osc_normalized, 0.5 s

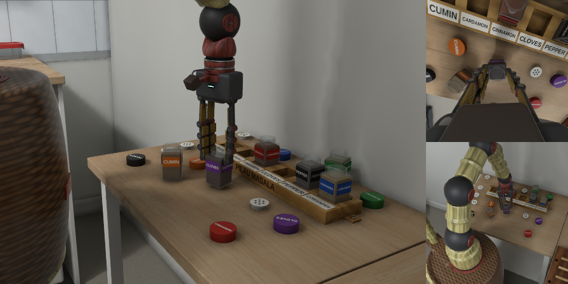R 495 187 81, 0 1 -100, 65 -76 0, 45. Base. Camera 325 -761 416, 16 94 -31, 99 -16 1

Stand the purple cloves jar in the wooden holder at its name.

[0.340, -0.026, 0.419, 0.000, -0.002, -0.189, 0.39, 0.000, 0.000, 0.000]
